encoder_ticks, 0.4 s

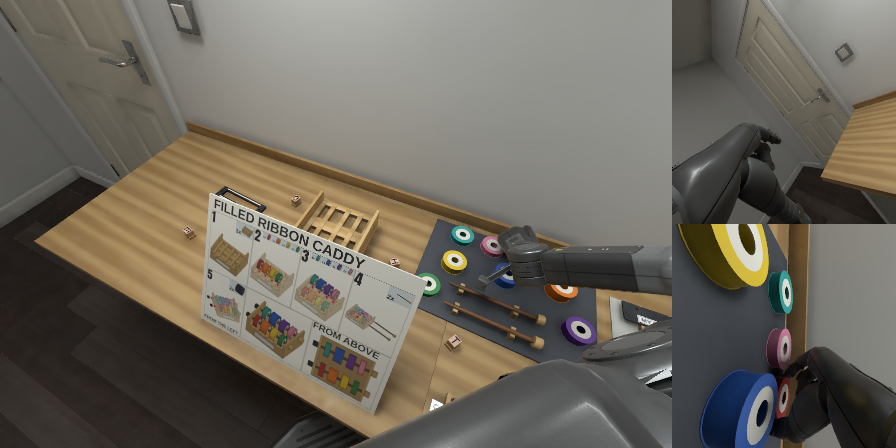R joints 14 81 -64 97 -4 -55 69, 313 -622 19, -11 -67 -73, 99 -17 0, 33, tips 15 12 124, 15 77 125, 7 44 64, -10 41 57, -21 40 52. L joints -6 48 40 115 62 -58 -5, 438 499 336, 57 0 -82, -82 0 -57, 72, tips 15 12 123, 15 -105 124, 6 -44 74, -10 -40 66, -22 -39 60. Torso joints 381. Base. Head -20 50. Camera 62 -27 669, 60 -22 -77, -34 -94 0
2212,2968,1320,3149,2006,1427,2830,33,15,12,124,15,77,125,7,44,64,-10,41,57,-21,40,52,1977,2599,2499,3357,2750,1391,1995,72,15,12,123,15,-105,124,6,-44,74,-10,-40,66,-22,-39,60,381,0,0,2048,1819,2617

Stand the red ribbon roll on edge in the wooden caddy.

2257,3004,1372,3265,2151,1314,2827,18,16,28,122,16,63,122,7,45,63,-10,42,56,-21,41,51,1977,2599,2499,3356,2750,1392,1994,72,15,12,123,15,-106,124,6,-44,74,-10,-40,66,-21,-39,60,381,0,0,2048,1820,2617
